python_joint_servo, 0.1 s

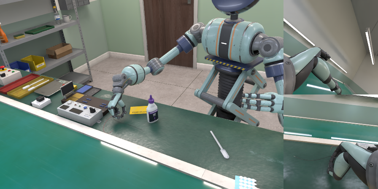R joints 54 24 -32 63 59 -63 14, 723 -179 769, -6 45 -89, 99 13 -1, 0, tips 18 38 106, 19 51 108, 6 44 67, -10 42 60. L joints 14 29 34 111 97 -57 25, 517 378 1043, 41 -91 -2, -82 -37 -43, 96, tips 15 12 123, 21 -106 124, 4 -106 125, -13 -107 122. Torso joints 270. Camera 1205 736 1488, -49 -72 -50, -79 61 -10
right.servo_j([0.937, 0.416, -0.560, 1.092, 1.030, -1.098, 0.243])
right.gripper.move(0.000)
right.move_thumb(0.018, 0.038, 0.106)
right.move_index(0.019, 0.051, 0.108)
right.move_middle(0.006, 0.044, 0.067)
right.move_ring(-0.010, 0.042, 0.060)
left.servo_j([0.241, 0.501, 0.596, 1.936, 1.689, -0.990, 0.440])
left.gripper.move(0.096)
left.move_thumb(0.015, 0.012, 0.123)
left.move_index(0.021, -0.106, 0.124)
left.move_middle(0.004, -0.106, 0.125)
left.move_ring(-0.013, -0.107, 0.122)
torso.move(0.270)

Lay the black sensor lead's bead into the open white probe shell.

right.servo_j([0.948, 0.405, -0.567, 1.102, 1.016, -1.107, 0.268])
right.move_thumb(0.018, 0.040, 0.105)
right.move_index(0.020, 0.048, 0.106)
left.servo_j([0.241, 0.501, 0.597, 1.935, 1.690, -0.990, 0.440])
